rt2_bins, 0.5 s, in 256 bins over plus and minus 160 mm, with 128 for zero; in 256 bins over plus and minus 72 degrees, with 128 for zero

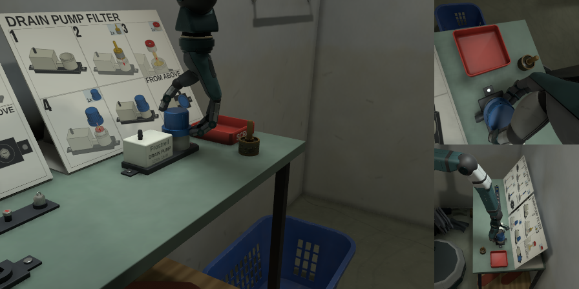R 589 -9 893, 45 40 -80, -59 -53 -60, 59, tips 12 9 124, 22 84 125, 4 84 125. Base. Camera -41 487 1122, 68 -65 -33, -68 -73 2

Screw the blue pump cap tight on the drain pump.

0 128 128 128 128 128 135 61 123 111 129 129 140 128 128 136 128 128 128 128
